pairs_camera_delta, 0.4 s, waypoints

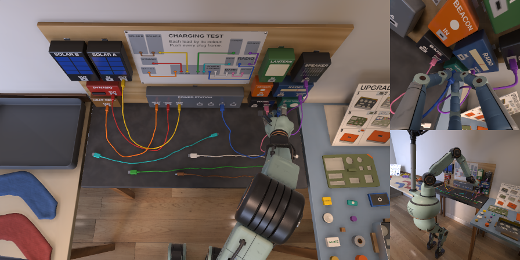R 316 -67 1023, 25 -58 77, 91 -13 -39, 7, tips 0 -16 146, 4 2 145, -11 7 146. Base. Camera 1877, 1 -35 -94

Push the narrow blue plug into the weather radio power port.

position x=+16 y=-26 z=+15 rotation rx=+0.9 ry=-2.1 rz=-7.2 grip=-7 thumb thumb_x=+0 thumb_y=+6 thumb_z=-3 index index_x=-6 index_y=-3 index_z=-3 middle middle_x=+7 middle_y=-4 middle_z=-3 | base forward=+0 left=+0 turn_left=+0.0
